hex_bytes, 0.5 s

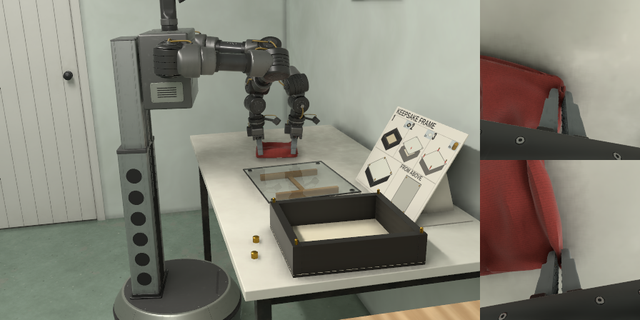R 64 606 2077, 9 99 10, -2 11 -99, 6. L 201 606 2075, -9 99 12, -2 11 -99, 7. Base. Camera 639, -1 29 96, 100 4 0

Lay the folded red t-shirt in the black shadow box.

8387915E37B27FA7FAEFA7D27885F37AA80D808F66800800800
